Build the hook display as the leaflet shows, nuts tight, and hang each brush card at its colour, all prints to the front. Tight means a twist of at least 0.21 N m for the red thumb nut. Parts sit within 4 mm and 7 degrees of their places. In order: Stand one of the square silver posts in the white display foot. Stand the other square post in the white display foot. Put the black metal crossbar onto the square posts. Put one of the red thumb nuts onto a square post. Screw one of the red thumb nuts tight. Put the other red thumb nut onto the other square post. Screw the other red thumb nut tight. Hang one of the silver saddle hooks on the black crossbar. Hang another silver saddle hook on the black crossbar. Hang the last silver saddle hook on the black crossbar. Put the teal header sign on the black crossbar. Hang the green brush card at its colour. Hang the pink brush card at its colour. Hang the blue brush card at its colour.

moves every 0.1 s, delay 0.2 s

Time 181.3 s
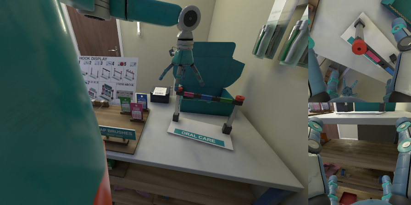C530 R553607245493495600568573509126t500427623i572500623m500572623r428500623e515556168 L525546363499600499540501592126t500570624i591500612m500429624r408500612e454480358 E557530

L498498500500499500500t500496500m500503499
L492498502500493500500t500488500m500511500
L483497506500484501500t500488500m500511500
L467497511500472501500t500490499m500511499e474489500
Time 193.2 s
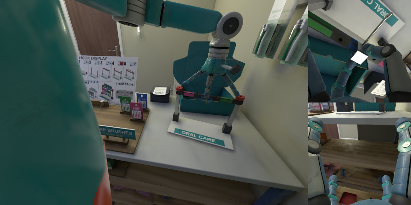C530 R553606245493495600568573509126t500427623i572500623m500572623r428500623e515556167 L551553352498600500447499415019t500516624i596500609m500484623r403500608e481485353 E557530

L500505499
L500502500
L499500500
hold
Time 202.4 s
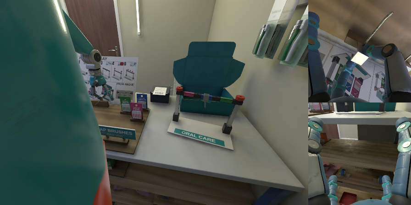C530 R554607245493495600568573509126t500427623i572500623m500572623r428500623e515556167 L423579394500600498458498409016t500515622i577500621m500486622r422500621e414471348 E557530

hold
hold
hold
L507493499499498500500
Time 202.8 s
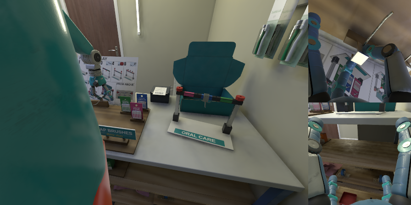C530 R554607245493495600568573509126t500427623i572500623m500572623r428500623e515556167 L423580394500600498458498409016t500515622i576500622m500486622r425500622e414471348 E557530

L515487497497496499500t500489494m500515492
L527479495495493499500
L538472492493491499500m500514492
L545470489492492498500
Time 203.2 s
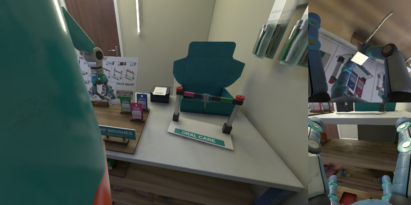C530 R554607245493495600568573509126t500427623i572500623m500572623r428500623e515556167 L427576393501600495462496408016t500515622i576500622m500486622r425500622e414470348 E557530

L548471487493493498500m500514493
L550473484494494499500
L550475482495494499500
L552476481496495499500
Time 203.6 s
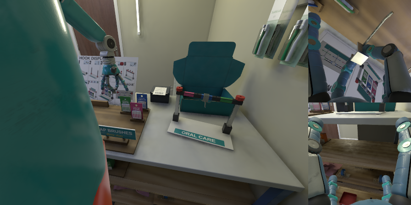C530 R554607245493495600568573509126t500427623i572500623m500572623r428500623e515556167 L450563387504599484474486405016t500515622i576500622m500486622r425500622e416464348 E557530

L553478480496497499500
L552480479497498499500
L553481478498499499500
L553483477498499499500
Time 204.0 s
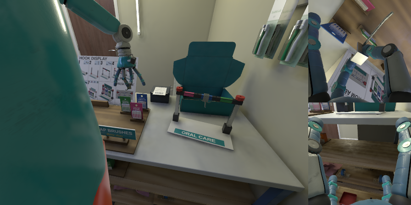C530 R554607245493495600568573509126t500427623i572500623m500572623r428500623e515556167 L470554379505598480479481404016t500515622i576500622m500486622r425500622e419464350 E557530

L553484477
L553485477499501499500e527509510
L553487478500502499500e532508510
L555488477501503499500
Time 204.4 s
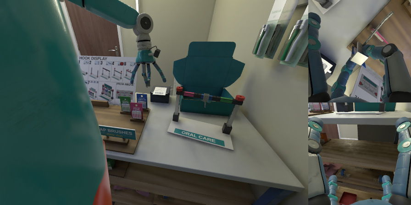C530 R554607245493495600568573509126t500427623i572500623m500572623r428500623e515556167 L493547370506597478479480404016t500515622i576500622m500486622r425500622e427468353 E557530

L555490476501503500500
L554492477502504500500
L554494478503505500500
L554497478504507500500
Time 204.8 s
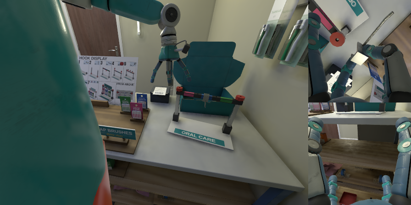C530 R553607245493495600568573509126t500427623i572500623m500572623r428500623e515556167 L517543360506598480475482405016t500515622i576500622m500486622r425500622e442472358 E557530

L555499478504508500500
L556502479505509500500
L556506481507510501500
L553509484508512501500e558506480
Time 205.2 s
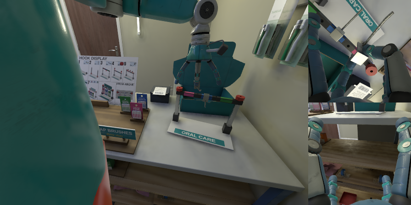C530 R553607245493495600568573509126t500427623i572500623m500572623r428500623e515556167 L541542351503599485465487407016t500515622i576500622m500486622r425500622e465478357 E557530

L547511486508512501500
L535510490507510500500
L522508494505507500500
L510503498503504500500
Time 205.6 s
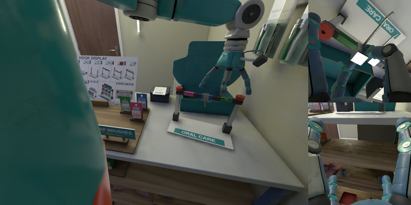C530 R553606245493495600568573509126t500427623i572500623m500572623r428500623e514556167 L565547344500600496448497415016t500515622i576500622m500486622r425500622e493482347 E557530

hold
hold
hold
L499499500
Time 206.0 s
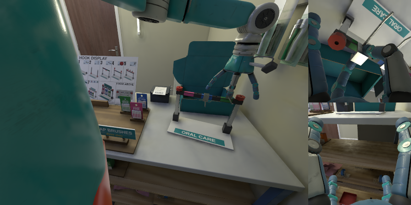C530 R553606245493495600568573509126t500427623i572500623m500572623r428500623e515556167 L567548344499600499445499416016t500515622i576500622m500486622r425500622e496483345 E557530

hold
Lt500490495i512500493r487500493
Li515500491r485500491
Li514500491r486500491
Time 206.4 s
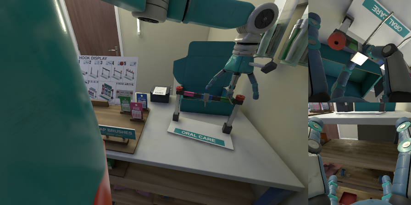C530 R553606245493495600568573509126t500427623i572500623m500572623r428500623e515556167 L567548344499600499445499416016t500515622i576500622m500486622r424500622e496483345 E557530

Li512500491r490500492
Li510500491r490500491
hold
Li504500496
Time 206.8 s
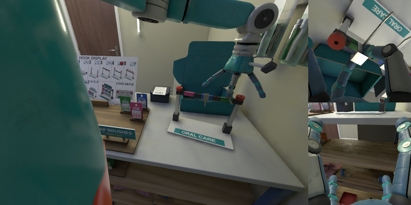C530 R553606245493495600568573509126t500427623i572500623m500572623r428500623e515556167 L567548344500600499445499416016t500515622i594500610m500486622r407500611e496483345 E557530

hold
hold
hold
hold
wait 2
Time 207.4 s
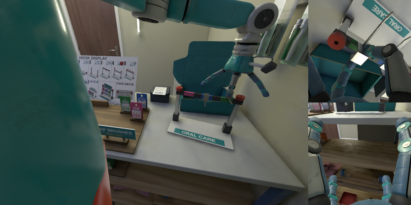C530 R553606245493495600568573509126t500427623i572500623m500572623r428500623e515556167 L567548344500600499445499416016t500515622i597500607m500486622r404500608e496483345 E557530

L499498500
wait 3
L499502501
L499506502501500500500
L499508503502500500500
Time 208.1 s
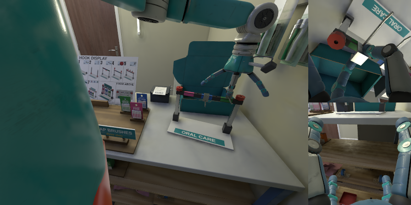C530 R553606245493495600568573509126t500427623i572500623m500572623r428500623e515556167 L567548344500600499445499416016t500515622i597500607m500486622r404500608e496483345 E557530

L500507504
L500507503
L499509502
L499509500
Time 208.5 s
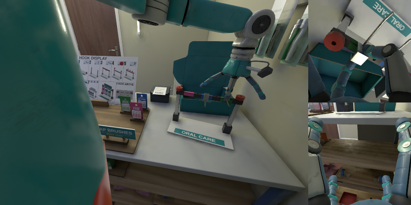C530 R553606245493495600568573509126t500427623i572500623m500572623r428500623e515556167 L567552345499600501445500416016t500515622i597500607m500486622r404500608e496484345 E557530

L499506499
L500502499
L500500499
hold
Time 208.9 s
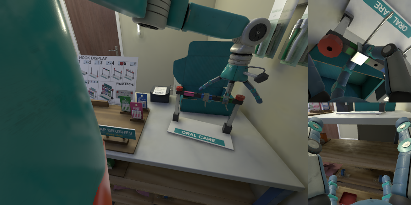C530 R553606245493495600568573509126t500427623i572500623m500572623r428500623e515556167 L567556346500600501445500416016t500515622i597500607m500486622r404500608e496486344 E557530

hold
Lt500492496m500511495r498500499
Lt500497499m500504499r499500500
Lt500501500i499500500m500499500r501500501
Lt500502500i499500500m500498500
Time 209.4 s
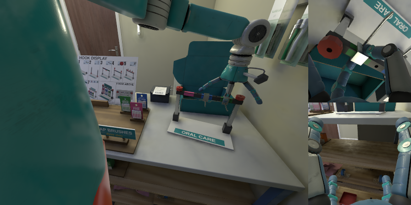C530 R553606245493495600568573509126t500427623i572500623m500572623r428500623e515556167 L567556346500600501445500416016t500515622i597500607m500486622r403500607e497487344 E557530

Lt500503500i501500499m500497500
Lt500504500i503500498m500496500
Lt500505500i503500498m500494500
Li501500500
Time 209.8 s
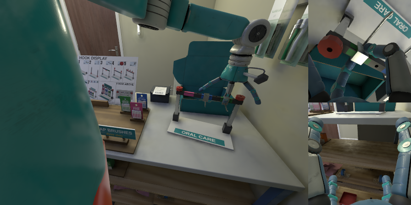C530 R553606245493495600568573509126t500427623i572500623m500572623r428500623e515556167 L567556346500600501445500416023t500519623i596500608m500482623r404500608e497487344 E557530

Lm500496500
Lt500501500i499500501
L499497500
L499491500
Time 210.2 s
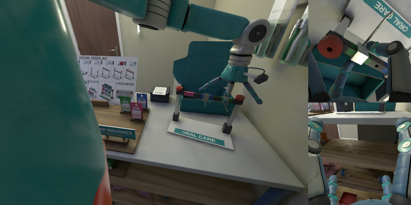C530 R553606245493495600568573509126t500427623i572500623m500572623r428500623e515556167 L567556346500600501445500416032t500523623i598500607m500478623r404500608e497487344 E557530

L500484499
L500480499
L499481499
L499488500
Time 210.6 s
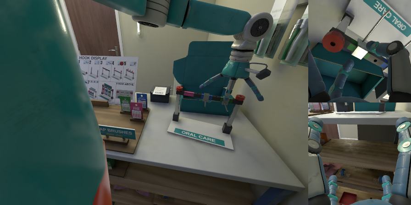C530 R553606245493495600568573509126t500427623i572500623m500572623r428500623e515556167 L567552346500600501445500416033t500523623i596500608m500477623r404500608e496485345 E557530

hold
hold
hold
L492495504497499500500t500501500m500499500
L483491510494499499500
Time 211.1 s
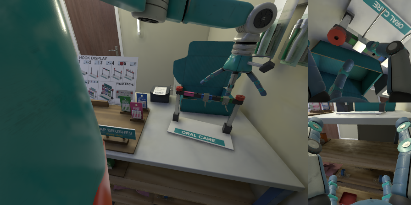C530 R553606245493495600568573509126t500427623i572500623m500572623r428500623e515556167 L567548346500600501445500416033t500523623i596500608m500477623r404500608e496483345 E557530

L470488517489498498500e468494518
L459487523486496497500
L452488525486496497500
L446492525487497497500
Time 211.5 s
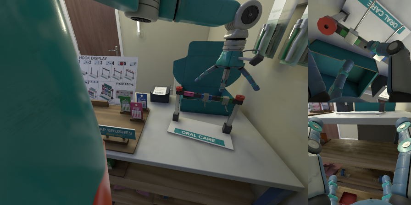C530 R553606245493495600568573509126t500427623i572500623m500572623r428500623e515556167 L560545350501600491447493416034t500524623i596500608m500476623r404500608e488482350 E557530

L445495524489497498500
L443498523490497499500
L444501521492498499500
L444503521493498499500e455493501
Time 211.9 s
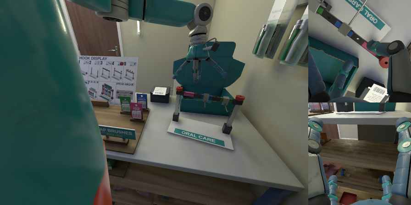C530 R554607245493495600568573509126t500427623i572500623m500572623r428500623e515556167 L535542361506596471451478416035t500524623i596500608m500476623r404500608e460481358 E557530

L443505521494498499500e460491499
L444507519496498500500
L444508518497498500500
L443510518
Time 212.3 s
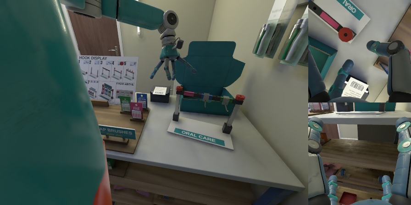C530 R553607245493495600568573509126t500427623i572500623m500572623r428500623e515556168 L511544370509592462454470417035t500524623i596500608m500476623r404500608e442477357 E557530

L443511518499499500500
L443512517499499501500
L444512516500499501500
L444512515501499501500
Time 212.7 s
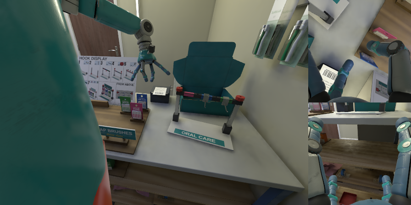C530 R554607245493495600568573509126t500427623i572500623m500572623r428500623e515556168 L486549378510591459456467417035t500524623i596500608m500476623r404500608e429475355 E557530

L443513515502499501500
L444514515503500501500
L444515514503500502500
L444515514504499502500
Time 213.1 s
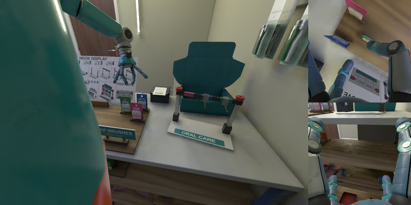C530 R554607245493495600568573509126t500427623i572500623m500572623r428500623e515556168 L462555385510591461457468415035t500524623i596500608m500476623r404500608e421473352 E557530

L444516513506500502500
L444516513507500502500
L444516512507500503500
L444517511508500503500e493507497
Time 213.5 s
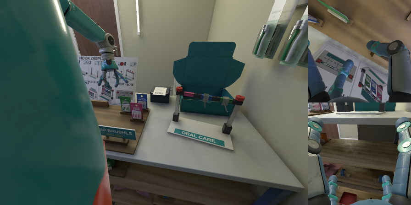C530 R554607245493495600568573509126t500427623i572500623m500572623r428500623e515556167 L437563391508594467458473413035t500524623i596500608m500476623r404500608e416473349 E557530

L445518510510500503500e492506496
L445517510512501503500e491507496
L447517509514501503500
L452517508514501504500
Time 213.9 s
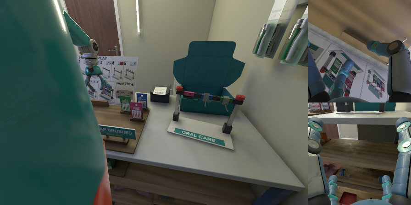C530 R553606245493495600568573509126t500427623i572500623m500572623r428500623e515556167 L413570396504598479459483410035t500524623i596500608m500476623r404500608e412476348 E557530

L464512505511501503500
L477507503508500502500
L488503501505500501500
hold
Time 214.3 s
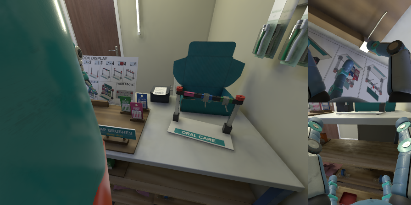C530 R554606245493495600568573509126t500427623i572500623m500572623r428500623e515556167 L396577399500600496458496409035t500524623i596500608m500476623r404500608e409479346 E557530

hold
hold
hold
hold
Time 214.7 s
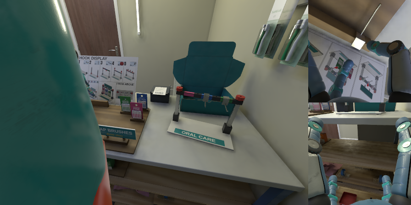C530 R554606245493495600568573509126t500427623i572500623m500572623r428500623e515556167 L393578399500600500458500409035t500524623i596500608m500476623r404500608e408479345 E557530

L501505500499499500500e499509499
L502511500498499500500e499518499
L501517499498499500500e499523497
L501519499e501523498
L500517498
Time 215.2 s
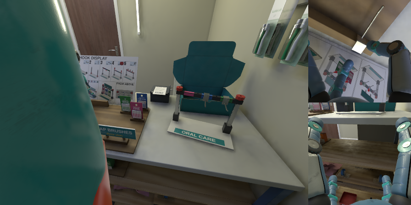C530 R553606245493495600568573509126t500427623i572500623m500572623r428500623e515556167 L393581400500600498459498409035t500524623i596500608m500476623r404500608e407482345 E557530

L500509500500500500500
hold
L500500500
hold
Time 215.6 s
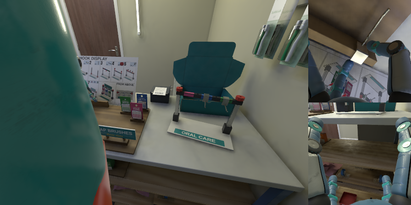C530 R554607245493495600568573509126t500427623i572500623m500572623r428500623e515556168 L393588399500600498459498409035t500524623i596500608m500476623r404500608e408491344 E557530

hold
Lt500497500m500503500
Lt500496500m500504500
hold
Lt500496500m500504500
Lt500496500m500504500
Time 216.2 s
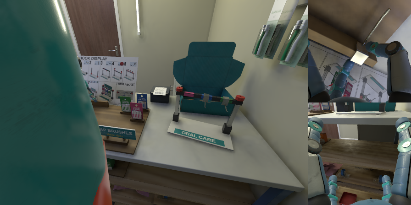C530 R554607245493495600568573509126t500427623i572500623m500572623r428500623e515556168 L393588399500600498459498409029t500521623i596500608m500478623r404500608e408491344 E557530

Lt500496500m500504500
Lt500497499i499500501m500505498r501500501
Lt500489494i496500503m500517491r502500502
Lt500481488i495500504m500526482r504500503
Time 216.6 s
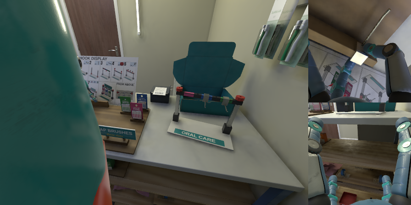C530 R554607245493495600568573509126t500427623i572500623m500572623r428500623e515556168 L393588399500600498459498409021t500517623i596500608m500483623r404500608e408491344 E557530

Lt500486492i495500504m500518489r505500504
L500498500t500485491i495500504m500519488r505500504
L500495500t500484490i495500504m500522486r505500504
L500491500t500482489i494500504m500523485r505500504
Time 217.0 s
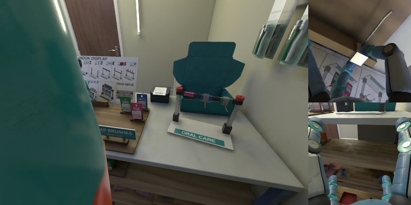C530 R554607245493495600568573509126t500427623i572500623m500572623r428500623e515556168 L393588399500600498459498409016t500516622i591500613m500486621r409500612e408491344 E557530

L500486500t500481489i494500504m500524484r506500504
L500483500t500480487i494500504m500526482r506500504
L500483500t500478486i494500503m500529479r506500503
L501488500t500476484i494500503m500531476r506500503
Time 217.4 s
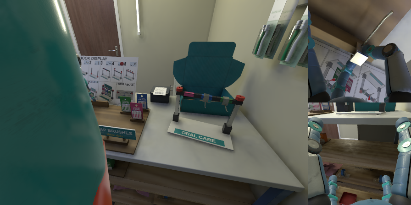C530 R554607245493495600568573509126t500427623i572500623m500572623r428500623e515556168 L393584399499600498459498409015t500515621i585500617m500486621r414500616e407488344 E557530

L500494500i494500503r506500503
Lt500477484i496500502
Li496500502m500530477r504500502
hold
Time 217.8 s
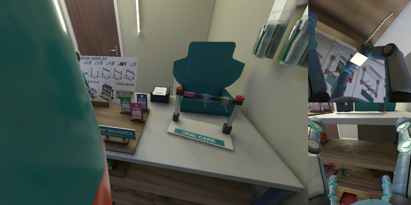C530 R554607245493495600568573509126t500427623i572500623m500572623r428500623e515556168 L393580399500600498459498409014t500515621i578500621m500487620r421500620e407483344 E557530

hold
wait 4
L509496498499500500500
L519491495497500499500
L533484491496500499500
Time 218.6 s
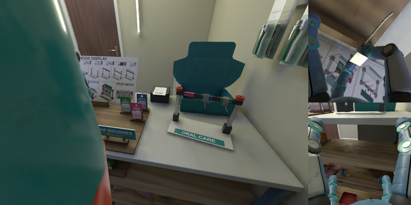C530 R554607245493495600568573509126t500427623i572500623m500572623r428500623e515556168 L393580399500600498459498409015t500515621i575500622m500486620r424500621e407483344 E557530

L545479488495500499500
L552476485495500499500
L554476483495501499500
L555476483496501500500
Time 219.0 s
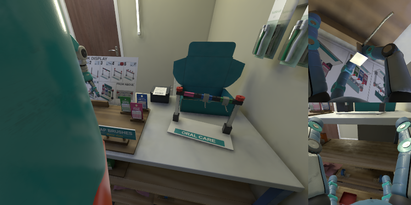C530 R554607245493495600568573509126t500427623i572500623m500572623r428500623e515556168 L407575395500600492459493409014t500514621i575500622m500487620r424500621e409473345 E557530

L555477482496500500500
L556478481497500499500
L555479482498501499500
L556479482498501499500
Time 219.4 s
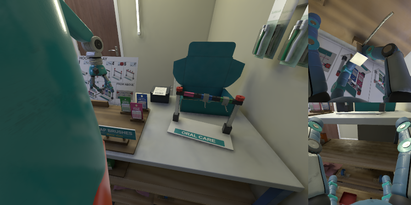C530 R554607245493495600568573509126t500427623i572500623m500572623r428500623e515556168 L434563387500599486458487410014t500514621i575500622m500487620r424500621e412461345 E557530

L555479481498500499500
L556480480498500499500
L557481480
L557482481499501500500
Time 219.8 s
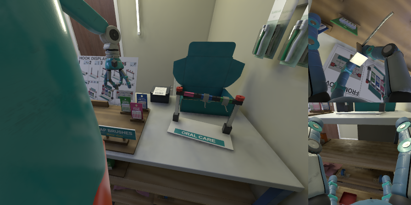C530 R554607245493495600568573509126t500427623i572500623m500572623r428500623e515556168 L455556380501599484457486411014t500514621i575500622m500487620r424500621e413460346 E557530

L556483481
L557485480500502499500
L557486481
L559487481501502500500
